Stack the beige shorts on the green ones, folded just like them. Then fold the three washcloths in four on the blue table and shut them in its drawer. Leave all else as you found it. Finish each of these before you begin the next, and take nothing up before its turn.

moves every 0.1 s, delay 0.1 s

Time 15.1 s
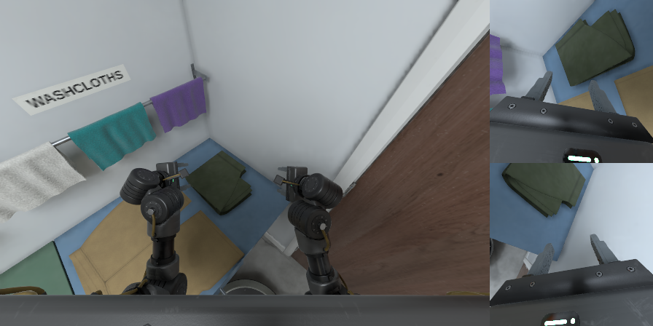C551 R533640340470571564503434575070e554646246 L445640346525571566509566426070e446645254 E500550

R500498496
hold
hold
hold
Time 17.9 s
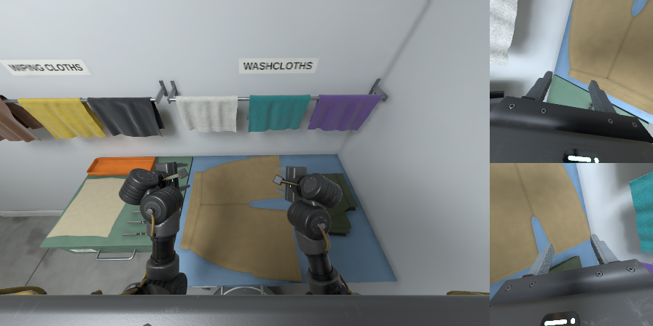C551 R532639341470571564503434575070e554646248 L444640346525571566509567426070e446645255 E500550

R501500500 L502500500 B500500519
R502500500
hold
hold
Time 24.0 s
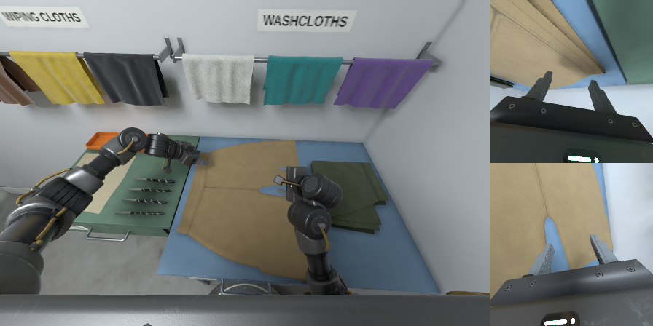C551 R532640341470571564503434575070e553646247 L453652379553574540440500580070e385602299 E500550

hold
R500500502501499499500
R500499510503498495500
R499497521506495489500
R499494535510491481500
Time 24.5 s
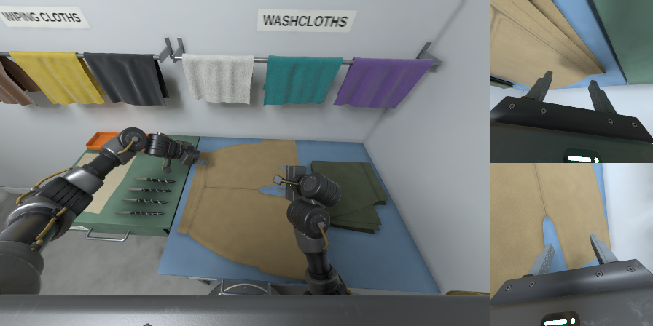C551 R532639343472570565499432573070e553646248 L453652379553574540440500580070e385602299 E500550

R497491546514487475500
R493487556518483470500e520492536
R487485562521479467500e520488540
R482485566523475464500e525484545
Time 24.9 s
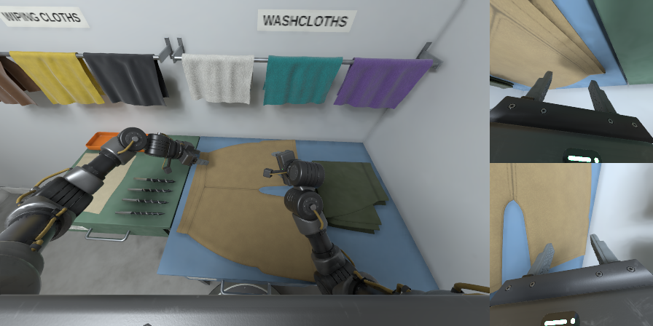C551 R531636361483565574464426557070e562644260 L453652379553575540440500580070e385602299 E500550

R479489567523471462500e531477550
R480496564521468461500e534471551
R484506557517466463500e536466549
R494516550512465464500e538462548
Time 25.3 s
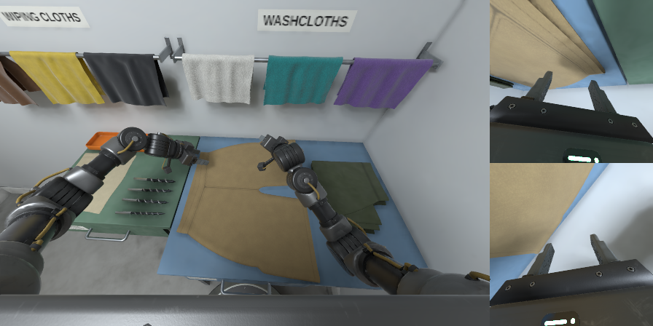C551 R524633386482551584417447515070e574636279 L453652379553575540440500580070e385601299 E500550

R507524540506466467500e538458544
R523530532500469470500e538455540
R538532522494473475500e536454534
R550530513490477479500e533455528
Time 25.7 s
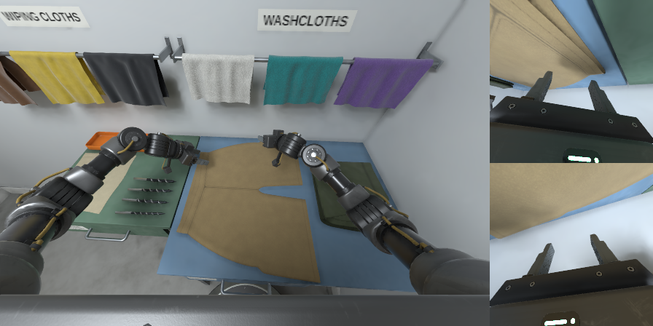C551 R527642401471556578404486474070e588620296 L453652379553575540440500580070e385601299 E500550

R555524505488482484500e529458522
R554518500488487487500e525462517 L500500499
R548512497489491491500e519469513
R538507495491494494500e515476509
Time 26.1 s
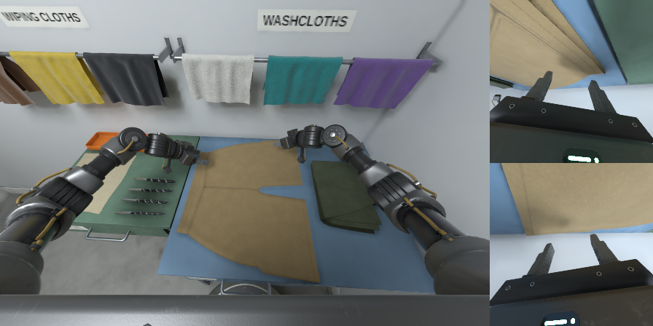C551 R547651403469572562411500455070e599605304 L453652379553575540440500580070e385601299 E500550

R525503496493497497500e508485506
R512501498
R503500499
hold
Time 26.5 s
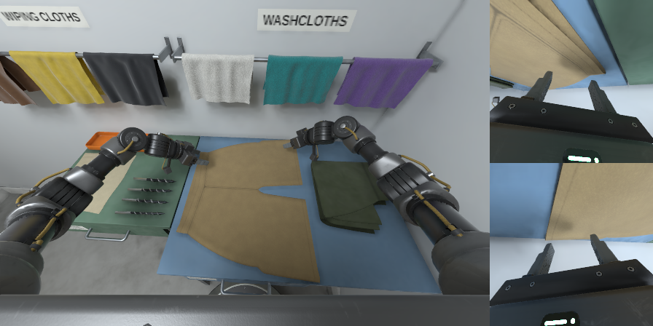C551 R556652402469578555413500452070e603598307 L453652379553575540440500580070e385602299 E500550

hold
hold
R499503504 L502502503
R498505509500500500496 L504505507500500500496
R497509515 L506509512
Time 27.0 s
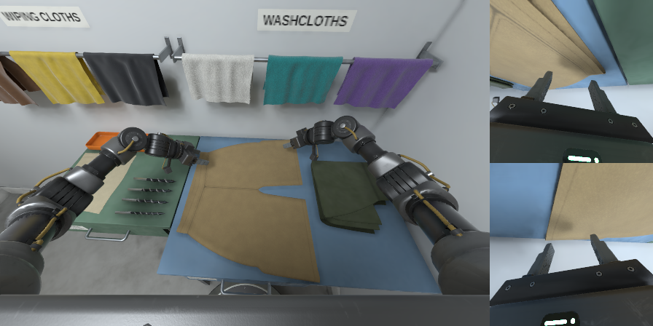C551 R556652402469578555413500452070e603598307 L453652380553575540440500580070e385602299 E500550

R497512519500500500495 L507513515500500500495
R497517519 L507516515
R498517517 L506518514
R499516511 L504516509
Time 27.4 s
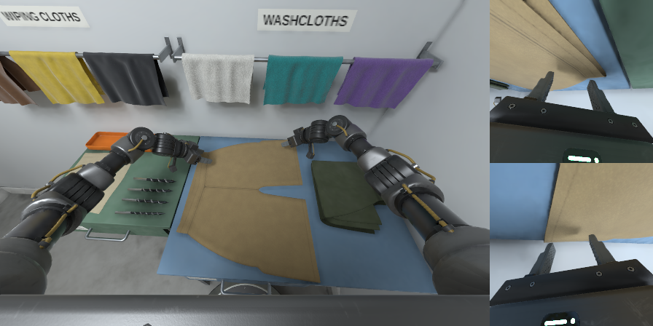C551 R554657409469578555413499451065e596597311 L456657385553574540440500580065e390602302 E500550

R499512507501500499500 L502513506
R500508503 L500508502
hold
hold
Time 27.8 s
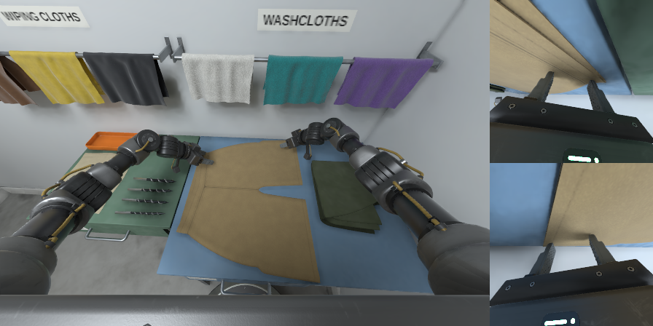C551 R554662412469578555413500451065e590596314 L457662387553574540440500580065e394603304 E500550

hold
R500501500 L500502500
R500503500 L500503500
hold
hold
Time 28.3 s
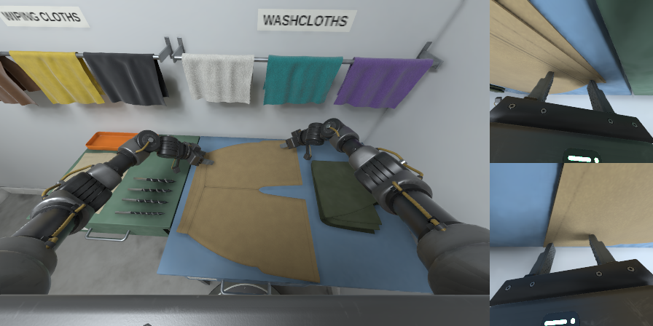C551 R554662412470578555413500451065e590596314 L457662387553574540440500580065e394603304 E500550

hold
R500503500499500500494 L501503500500500500494
R500503500499500500490 L500503500500500500490
L500504500499500500490
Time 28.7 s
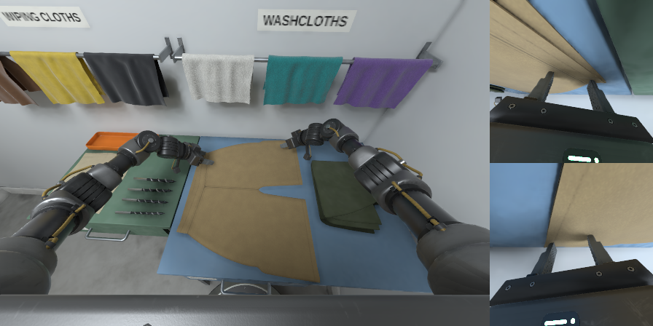C551 R554662412469577555413500451055e589596314 L457662388553574541440499580064e394604304 E500550

R501503500500500500497 L500504500499500500496
hold
hold
hold
